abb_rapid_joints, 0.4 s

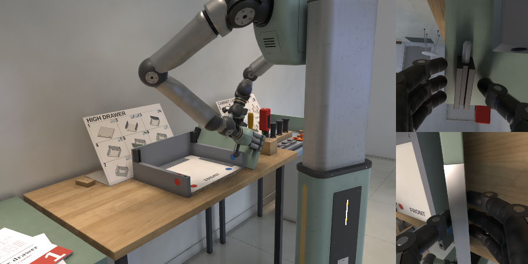R joints 80 12 -126 71 -28 27 -134, 508 36 124, -22 50 -84, 33 -77 -54, 10, tips 0 -16 144, 23 12 146, 0 12 146, -23 12 146. L joints 45 46 -122 109 26 -9 -51, 332 9 111, 35 -79 -50, 91 41 0, 36, tips 0 28 145, 23 -26 146, 0 -26 146, -23 -26 146. Torso joints 912. Base. Camera -866 788 521, 89 -38 -24, -40 -92 -4
T_ROB_R: MoveAbsJ [80.0,11.9,-126.1,71.0,-28.1,26.7,-134.3], vmax, fine, tool0;
T_ROB_R: g_MoveTo 10.0;
T_ROB_R: Set_thumb [0.0,-15.7,144.3];
T_ROB_R: Set_index [23.0,12.0,146.1];
T_ROB_R: Set_middle [0.0,12.0,146.2];
T_ROB_R: Set_ring [-23.0,11.9,146.2];
T_ROB_L: MoveAbsJ [44.5,46.3,-121.9,109.4,26.1,-8.6,-50.6], vmax, fine, tool0;
T_ROB_L: g_MoveTo 35.9;
T_ROB_L: Set_thumb [0.0,28.0,145.2];
T_ROB_L: Set_index [23.0,-25.7,146.3];
T_ROB_L: Set_middle [0.0,-25.6,146.5];
T_ROB_L: Set_ring [-23.0,-25.7,146.5];
Set_torso [912.1];
Set_base [0.0,0.0,0.0];

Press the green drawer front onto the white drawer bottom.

T_ROB_R: MoveAbsJ [86.6,7.1,-127.5,78.2,-36.8,15.3,-127.2], vmax, fine, tool0;
T_ROB_R: g_MoveTo 0.0;
T_ROB_R: Set_thumb [0.0,10.0,130.4];
T_ROB_R: Set_index [23.0,-1.8,140.5];
T_ROB_R: Set_middle [0.0,-2.1,140.2];
T_ROB_R: Set_ring [-23.0,-4.1,139.2];
T_ROB_L: MoveAbsJ [48.4,53.9,-123.1,119.2,21.8,-13.0,-52.2], vmax, fine, tool0;
T_ROB_L: g_MoveTo 36.7;
T_ROB_L: Set_thumb [0.0,28.2,145.1];
T_ROB_L: Set_index [23.0,-25.8,146.2];
T_ROB_L: Set_middle [0.0,-25.7,146.3];
T_ROB_L: Set_ring [-23.0,-25.9,146.4];
Set_base [-0.1,0.1,0.0];
